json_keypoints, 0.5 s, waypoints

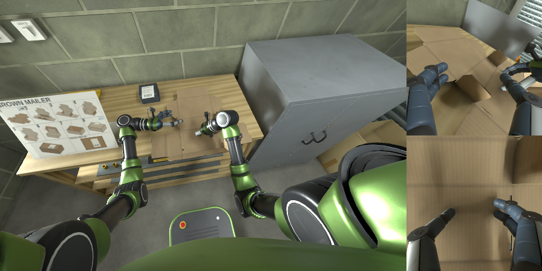R 552 -112 22, 41 -1 -91, 10 -99 6, 69, tips 0 -44 145, 12 43 146, -12 43 146. L 635 57 95, 45 -85 -27, -82 -51 26, 94, tips 0 56 145, 12 -55 147, -12 -56 147. Base. Head -10 57. Camera 103 -11 694, 54 -9 -84, -17 -99 0
{"right": {"points": [503.3, -110.2, 131.9, 547.8, -67.4, 19.7, 556.4, -156.2, 24.8], "thumb": [0.0, -43.6, 145.2], "index": [11.5, 43.0, 146.1], "middle": [-11.5, 42.8, 146.2]}, "left": {"points": [581.4, 159.1, 127.8, 588.1, 27.5, 110.0, 681.6, 86.2, 79.7], "thumb": [0.0, 56.3, 145.4], "index": [11.5, -54.9, 146.5], "middle": [-11.5, -55.5, 146.6]}, "base": [0.0, 0.0, 0.000], "head": [-0.171, 0.989]}

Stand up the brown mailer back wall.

{"right": {"points": [503.2, -111.3, 120.4, 547.4, -67.4, 8.1, 556.1, -158.1, 13.2], "thumb": [0.0, -44.5, 145.3], "index": [11.5, 43.4, 146.1]}, "left": {"points": [609.6, 157.7, 102.8, 605.6, 25.0, 96.3, 706.1, 72.8, 68.6], "thumb": [0.0, 56.2, 145.0], "index": [11.5, -55.6, 146.2], "middle": [-11.5, -55.1, 146.4]}, "base": [0.0, 0.1, 0.000]}
